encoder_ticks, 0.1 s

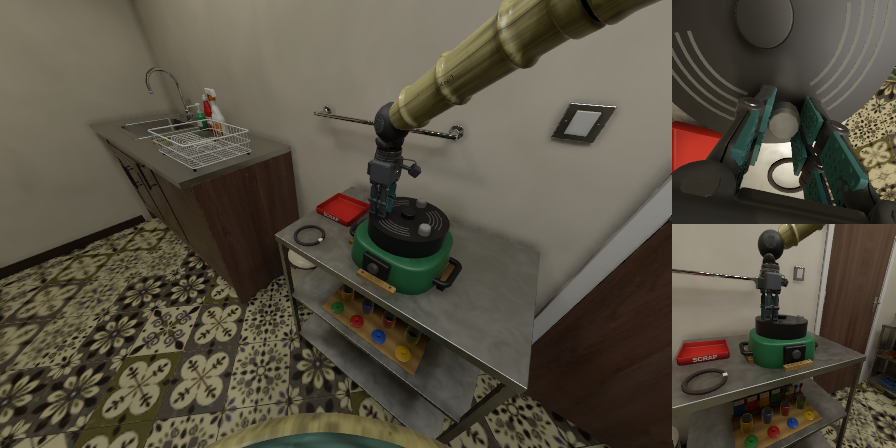R joints 150 7 27 102 158 56 156, 705 -41 176, 0 0 -100, -86 52 0, 27. Torso joints 466. Camera 136 12 529, 79 11 -60, 14 -99 0
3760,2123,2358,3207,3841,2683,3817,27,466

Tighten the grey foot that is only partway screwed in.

3762,2121,2356,3207,3844,2682,3826,16,466
